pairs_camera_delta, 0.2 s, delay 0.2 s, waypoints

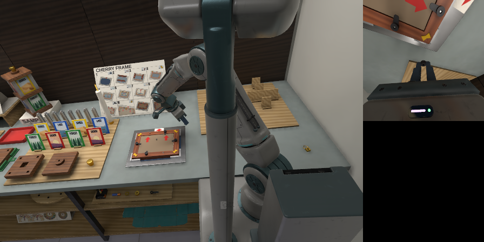R 17 1 1091, 47 55 69, -46 -52 72, 12. Base. Camera 768, -13 -77 -63

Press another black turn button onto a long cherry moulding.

position x=-99 y=+98 z=-100 rotation rx=+0.2 ry=+1.2 rz=+0.9 grip=-12 | base forward=+0 left=+0 turn_left=+0.0
